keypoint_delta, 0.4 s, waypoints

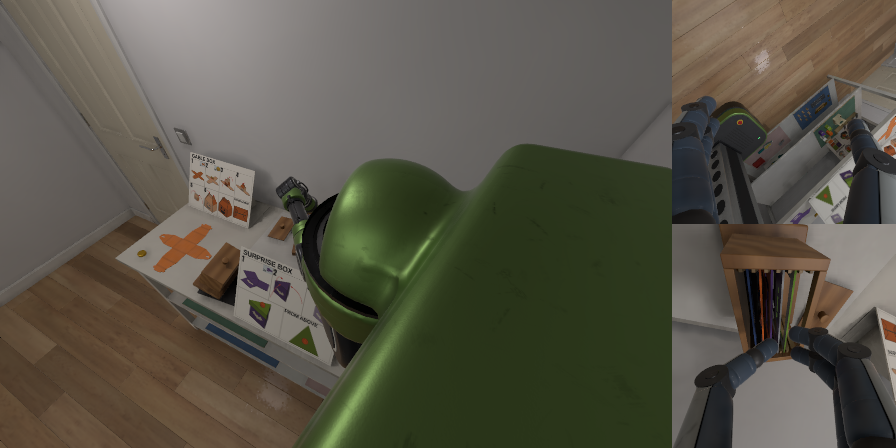R -138 783 795, -20 92 33, -98 -17 -11, 11, tips 0 -15 145, 12 13 146, -12 14 146. L -543 790 -490, -22 86 46, -44 -50 75, 126, tips 0 75 145, 12 -74 147, -12 -74 147. Base. Head -67 46. Camera 1815, 0 72 69, 100 0 0

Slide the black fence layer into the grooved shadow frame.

R609487470481506476483506444t500499500i500501500m500501500 L500499500501501500500501499t500500500 B500500500
